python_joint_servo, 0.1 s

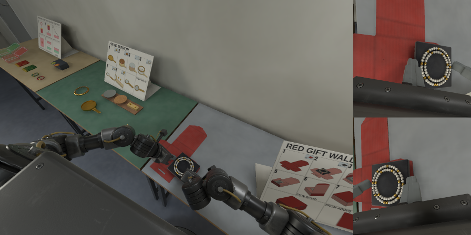R joints 37 1 -82 98 -56 -86 -29, 397 82 36, 57 16 -81, -9 -96 -25, 0. L joints 15 48 -44 116 -43 -37 -94, 430 213 37, 41 -42 -81, -39 -88 25, 0. Torso joints 832. Base. Camera 120 36 726, 59 30 -75, 46 -89 0
right.servo_j([0.638, 0.014, -1.423, 1.707, -0.984, -1.509, -0.512])
right.gripper.move(0.000)
left.servo_j([0.270, 0.834, -0.772, 2.024, -0.755, -0.651, -1.633])
left.gripper.move(0.000)
torso.move(0.832)
base.move(0.000, 0.000, 0.000)

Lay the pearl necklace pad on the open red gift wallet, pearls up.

right.servo_j([0.748, -0.102, -1.520, 1.540, -0.902, -1.388, -0.510])
left.servo_j([0.248, 0.918, -0.728, 1.973, -0.720, -0.530, -1.649])
